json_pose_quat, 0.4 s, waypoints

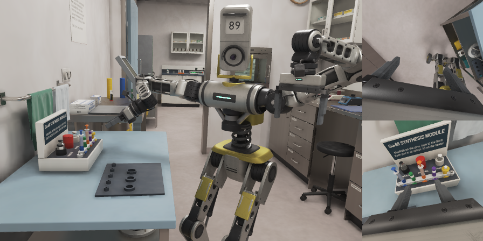R 428 -395 974, 61 -59 -53, -69 -72 0, 60. L 325 397 1119, 0 0 -100, 0 -100 0, 110. Base. Camera 1135 682 1268, -72 -66 -21, -68 74 3
{"right": {"position": [0.428, -0.395, 0.974], "rotation": [0.179, 0.811, -0.326, 0.451], "gripper": 0.060}, "left": {"position": [0.325, 0.397, 1.119], "rotation": [0.000, -1.000, -0.001, 0.000], "gripper": 0.110}, "base": [0.000, 0.000, 0.000]}

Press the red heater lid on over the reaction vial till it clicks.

{"right": {"position": [0.429, -0.395, 0.970], "rotation": [0.180, 0.813, -0.326, 0.449]}}
